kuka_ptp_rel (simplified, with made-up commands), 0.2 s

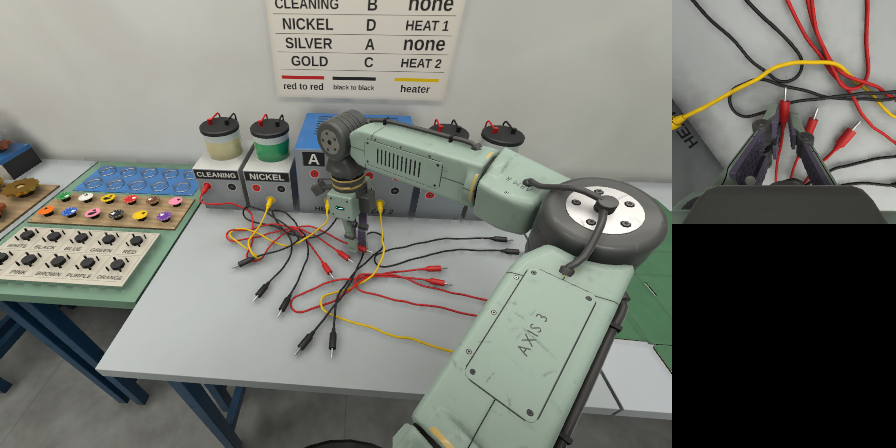R joints 48 106 -91 100 104 -93 167, 722 -7 820, -6 -12 -99, -90 43 0, 11. Torso joints 564. Base. Camera 240 5 1301, 75 5 -66, 6 -100 0

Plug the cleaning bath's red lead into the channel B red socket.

PTP_REL {A1 -0.97, A2 1.69, A3 2.44, A4 -1.72, A5 1.74, A6 -2.29, A7 -0.58}
GRIP(0.0)
